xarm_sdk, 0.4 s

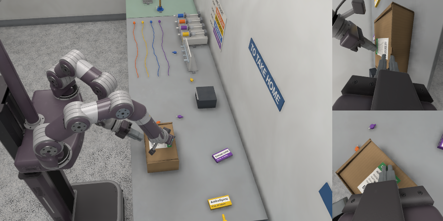R 551 1 958, 33 48 -81, 83 -56 0, 4. L 403 20 962, 84 -25 -48, -46 14 -88, 11. Base. Camera 440 -893 2186, 7 66 -75, 99 -10 0
right.set_servo_cartesian([551.3, 1.4, 958.0, 179.8, -35.7, 56.0])
right.set_gripper_position(36)
left.set_servo_cartesian([403.2, 19.6, 962.2, -118.7, 0.3, -107.0])
left.set_gripper_position(102)
base.move(0.0, 0.0, 0.0)

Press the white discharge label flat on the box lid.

right.set_servo_cartesian([551.6, 1.4, 955.0, 179.7, -35.5, 56.1])
right.set_gripper_position(65)
left.set_servo_cartesian([393.7, 34.9, 929.3, -128.0, 0.2, -117.4])
base.move(0.2, 0.0, 0.0)
